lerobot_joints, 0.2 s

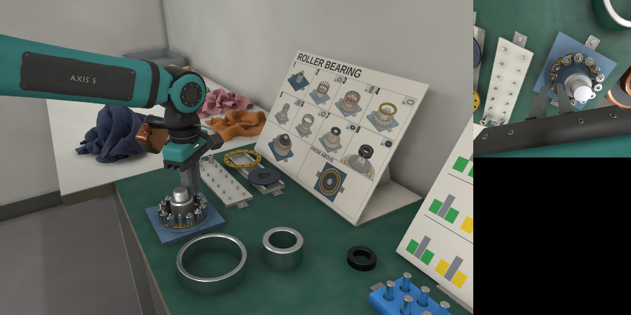R joints 13 6 104 0 69 -115, 687 -141 51, 0 0 -100, -98 -22 0, 19. Camera 194 -679 486, 69 57 -45, 61 -79 -6
{"j1.pos": 12.7, "j2.pos": 6.2, "j3.pos": 104.2, "j4.pos": 0.1, "j5.pos": 69.5, "j6.pos": -115.5, "grip.pos": 17}

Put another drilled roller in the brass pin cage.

{"j1.pos": 10.3, "j2.pos": 7.9, "j3.pos": 100.2, "j4.pos": 0.1, "j5.pos": 71.9, "j6.pos": -118.0, "grip.pos": 17}
